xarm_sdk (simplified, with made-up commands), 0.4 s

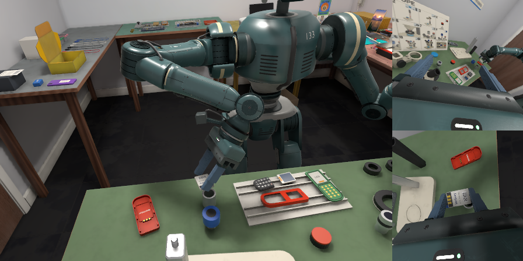R 448 -323 122, 21 -57 -79, -97 -18 -13, 52. L 365 249 292, 67 -72 -19, -67 -69 25, 110. Base. Camera 871 -359 567, -82 5 -58, 10 99 -5
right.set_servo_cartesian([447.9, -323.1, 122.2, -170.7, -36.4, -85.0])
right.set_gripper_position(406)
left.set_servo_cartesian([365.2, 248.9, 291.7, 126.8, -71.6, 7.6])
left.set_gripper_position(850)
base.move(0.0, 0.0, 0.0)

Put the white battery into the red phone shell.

right.set_servo_cartesian([438.5, -420.8, 107.8, -175.6, -36.6, -78.3])
right.set_gripper_position(365)
left.set_servo_cartesian([365.3, 249.1, 291.7, 126.9, -71.6, 7.5])
base.move(-0.1, 0.0, 0.0)
